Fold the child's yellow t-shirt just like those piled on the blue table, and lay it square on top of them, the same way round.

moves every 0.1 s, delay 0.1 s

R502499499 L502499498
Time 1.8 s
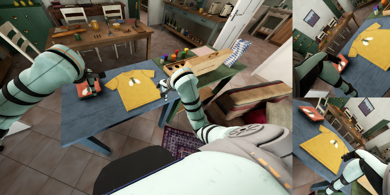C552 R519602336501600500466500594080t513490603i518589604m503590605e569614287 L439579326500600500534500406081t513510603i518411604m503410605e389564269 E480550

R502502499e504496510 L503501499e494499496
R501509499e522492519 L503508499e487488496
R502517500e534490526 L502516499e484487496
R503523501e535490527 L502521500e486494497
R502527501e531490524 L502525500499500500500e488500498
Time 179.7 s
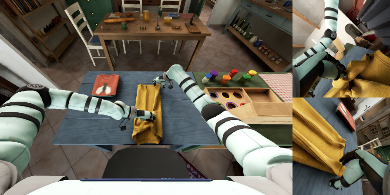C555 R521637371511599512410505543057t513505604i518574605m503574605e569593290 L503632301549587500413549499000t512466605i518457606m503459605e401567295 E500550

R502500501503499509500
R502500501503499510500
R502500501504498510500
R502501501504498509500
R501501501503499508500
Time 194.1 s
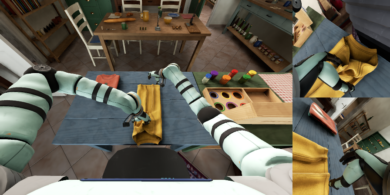C555 R509628376495598519425484564057t513505604i518574605m503574605e564596288 L485633299466594500406466498064t512499604i517423605m504422605e412555304 E500550

L490499498500499499500
L489499497500499497500
L488499497500498496500
L488499498500497496500
L488499499501497496500
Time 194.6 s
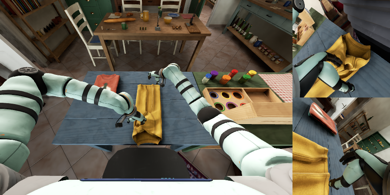C555 R509628376495598519425484564057t513505604i518574605m503574605e565596288 L479633299471596499404471495064t512499604i517423605m504422605e403555299 E500550

L487499499501496495500
L487498498500495495500
L488498499500494495500
L491497500501493494500
L494496502501493494500
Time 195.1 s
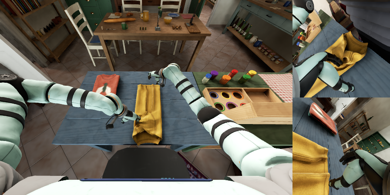C555 R509628376495598519425484564057t513505604i518574605m503574605e565596288 L472632299480598498403480487064t512499604i517423605m504422605e393556293 E500550

L496494506501493495500
L497493510502492495500
L499492513502491494500
L500491515502492494500
L501490516502492495500
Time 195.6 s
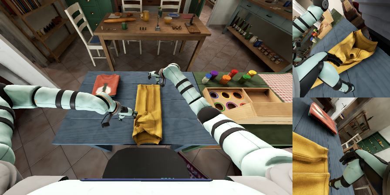C555 R509628376495598519425484564057t513505604i518574605m503574605e565596288 L470629306493600498405493471064t512499604i517423605m504422605e385555286 E500550

L502491514501493496500
L502492512501494496500
L502495506501496498500
hold
hold
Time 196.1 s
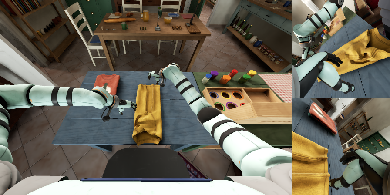C555 R509628376495598519425484564057t513505604i518574605m503574605e565596288 L470625313499600500408499461064t512499604i517423605m504422605e384555285 E500550

hold
hold
hold
L503500497
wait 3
R502499498499501500500t500506500i500495500m500495500 L502499505501497500500t500493500i500507500m500506500
